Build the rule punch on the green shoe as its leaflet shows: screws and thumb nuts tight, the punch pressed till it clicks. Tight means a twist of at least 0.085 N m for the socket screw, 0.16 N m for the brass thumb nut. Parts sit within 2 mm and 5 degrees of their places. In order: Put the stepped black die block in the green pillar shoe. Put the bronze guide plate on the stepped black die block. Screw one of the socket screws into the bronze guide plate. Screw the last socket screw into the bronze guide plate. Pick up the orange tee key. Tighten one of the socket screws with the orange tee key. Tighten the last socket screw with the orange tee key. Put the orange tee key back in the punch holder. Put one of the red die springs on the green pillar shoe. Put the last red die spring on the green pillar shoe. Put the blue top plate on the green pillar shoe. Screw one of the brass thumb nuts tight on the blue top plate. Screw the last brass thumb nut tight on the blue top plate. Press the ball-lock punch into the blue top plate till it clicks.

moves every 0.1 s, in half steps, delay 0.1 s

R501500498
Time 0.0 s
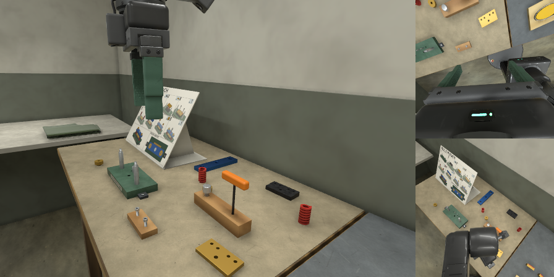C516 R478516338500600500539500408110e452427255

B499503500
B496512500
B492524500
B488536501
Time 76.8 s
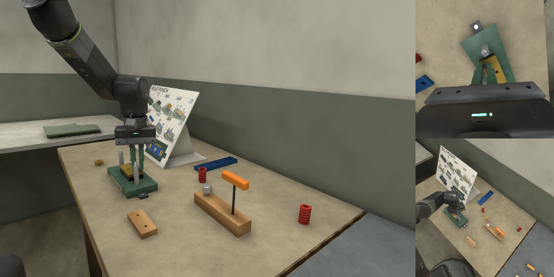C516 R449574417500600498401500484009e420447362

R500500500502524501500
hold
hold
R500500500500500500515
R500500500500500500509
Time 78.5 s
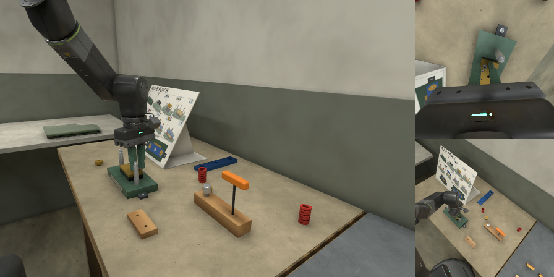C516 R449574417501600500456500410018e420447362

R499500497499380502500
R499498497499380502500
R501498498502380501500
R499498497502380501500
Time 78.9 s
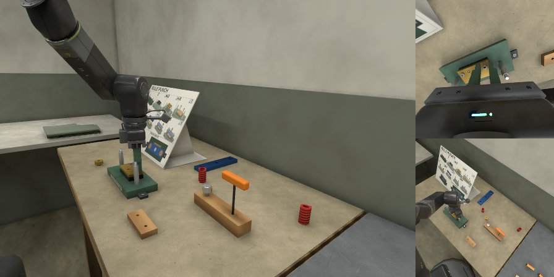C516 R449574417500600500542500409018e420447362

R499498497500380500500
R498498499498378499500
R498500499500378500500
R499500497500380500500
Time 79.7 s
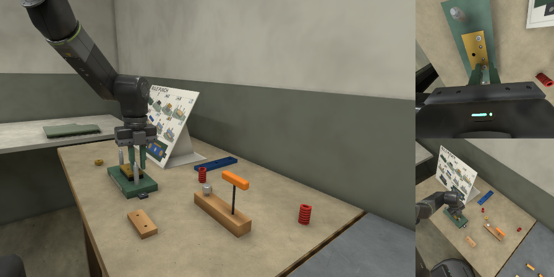C516 R449574417500600500579500561018e420447362

R499498497500380500500
R500500500502380501500
R498500499502378501500
R499498497501378498500
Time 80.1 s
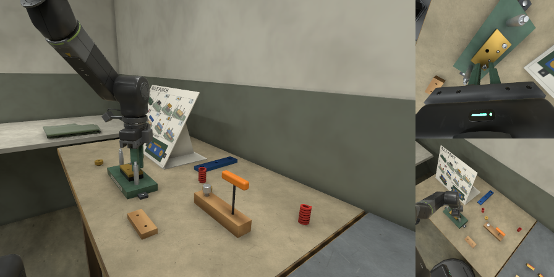C516 R449574417499600500490500600018e420447362

R499498497501380498500
R501498498500380500500
R501498498500388500500
R499498497500430500500
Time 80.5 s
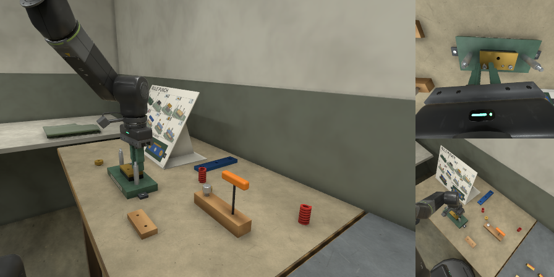C516 R449574417500600500423500564018e420447362

R499498497500474500500
hold
hold
R499500497500500500482
hold
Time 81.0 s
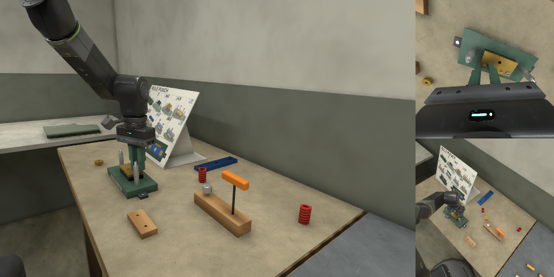C516 R449574417500600500411500547018e420447361

hold
hold
R499498497502508501500
R499498497502550501500
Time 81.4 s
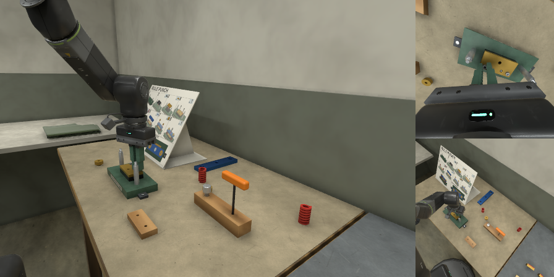C516 R449574417500600500412500547009e420447362

R499498497500596500500
R501498498500616500500
R501498498500620500500
R501498498500620500500
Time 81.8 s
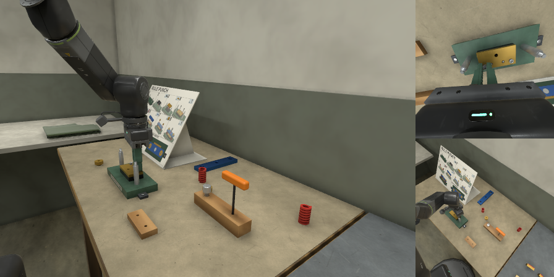C516 R449574417500600500472500596008e420447361

R499498497500620500500
R499498497500620500500
R499498497500620500500
R499498497500622500500
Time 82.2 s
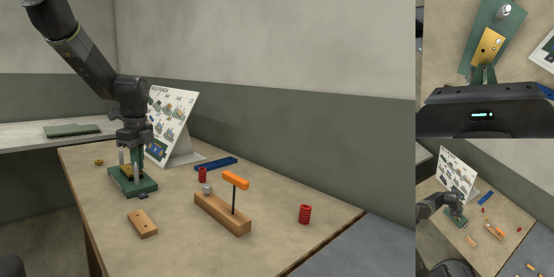C516 R449574417500600500548500588008e420447361

R499498497500622500500
R499498497500620500500
R499498497500620500500
R499498497500620500500
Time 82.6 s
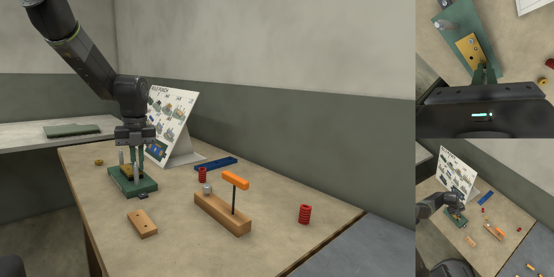C516 R449574417500600500599500517008e420447361

R499498497500620500500
R499498497500620500500
R499498497502622501500
R499498497502622501500
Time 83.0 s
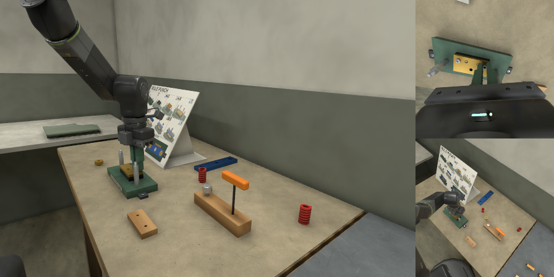C516 R449574417500600500575500434008e420447362

R499498497500620500500
R499498497500620500500
R499498497500620500500
R499498497500620500500
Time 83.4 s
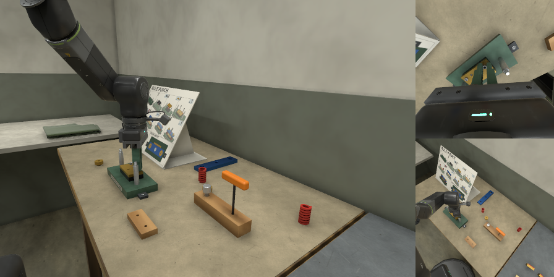C516 R449574417500600500484500401008e420447362

R499498497500620500500
R499498497500622500500
R499498497500622500500
R499498497500620500500
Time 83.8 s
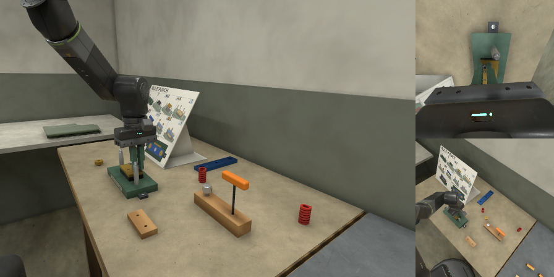C516 R449574417500600500419500442008e420447362

R499498497500612500500
R499498497501570498500
R499498497501526498500
hold
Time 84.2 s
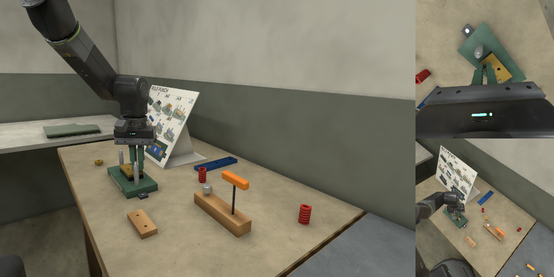C516 R449574417500600500400500502009e420447362

hold
R499498497500500500514
R499498497500500500510
hold
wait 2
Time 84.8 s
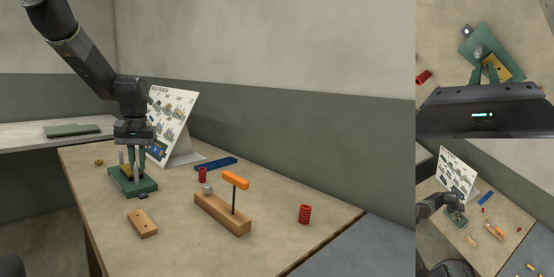C516 R449574417500600500400500503018e420447362

hold
R500498500500492500500
R500498500500450500500
R499500497500406500500
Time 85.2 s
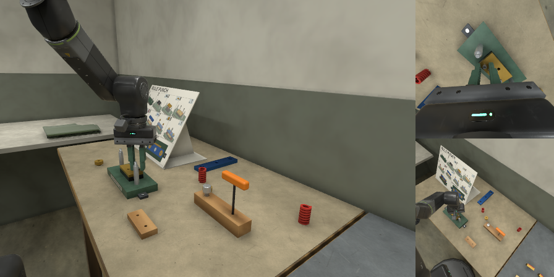C516 R449574417500600500400500497018e420447362

R499500497500384500500
R499498497500380500500
R501498498500378500500
R501498498500378500500
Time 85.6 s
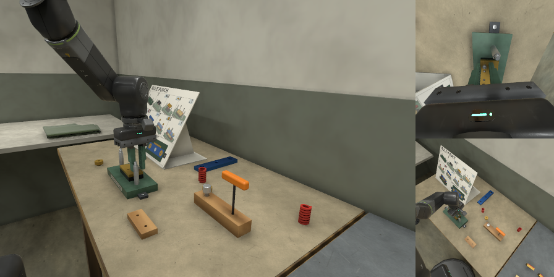C516 R449574417501600500446500416018e420447362

R499498497500380500500
R499498497500380500500
R499500497500380500500
R501500498500380500500
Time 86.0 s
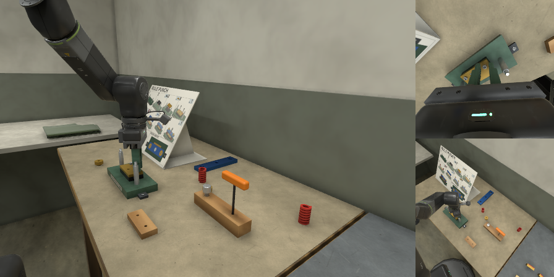C516 R449574417500600500532500405018e420447361

R499498497500380500500
R499498497500380500500
R499498497498380499500
R500498500498378499500
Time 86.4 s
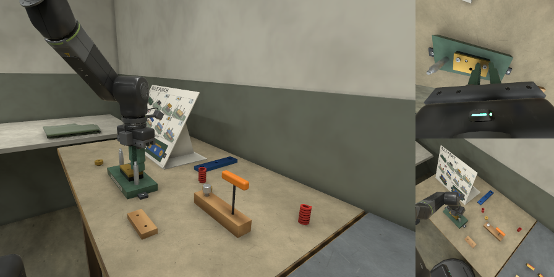C516 R449574417500600500589500455018e420447361

R500498500500378500500
R499500497500380500500
R499500497500380500500
R499498497500380500500
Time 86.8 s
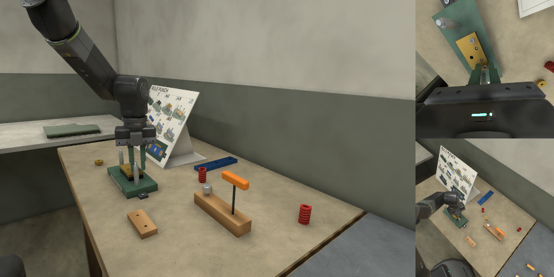C516 R449574417500600500591500542018e420447362

R501498498500380500500
R499498497500380500500
R499498497500380500500
R499498497500378500500
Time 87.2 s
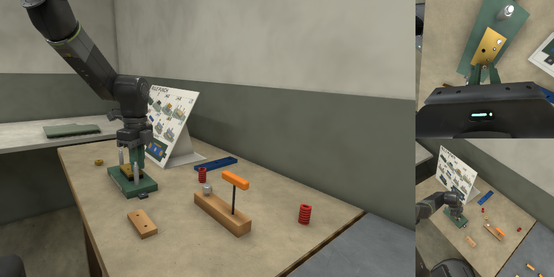C516 R449574417500600500524500597018e420447362

R501498498500378500500
R501500498502380501500
R499500497502380501500
R499498497500388500500
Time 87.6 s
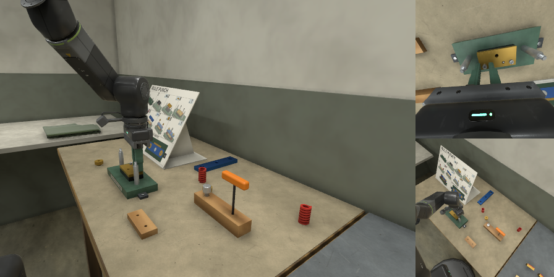C516 R449574417500600500439500579018e420447362

R498498499500430500500
R498498499500474500500
hold
R501498498
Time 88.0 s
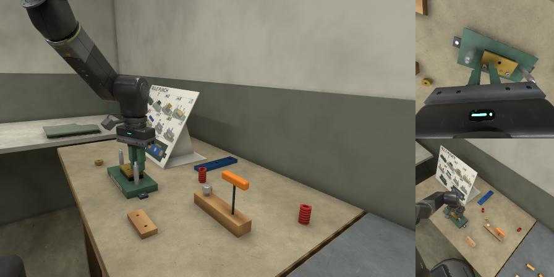C516 R449574417500600500411500546018e420447362

R501500498500500500482
hold
R499498497
hold
R499498497500508500500
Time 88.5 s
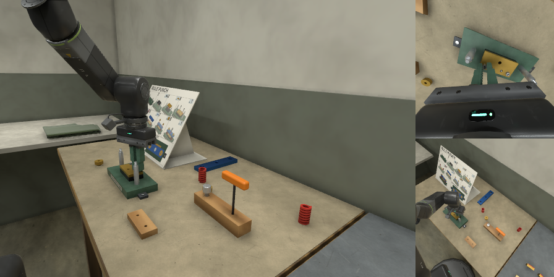C516 R449574417500600499411500546009e420447362

R499498497500550500500
R499498497501596498500
R499498497501616498500
R499498497500620500500
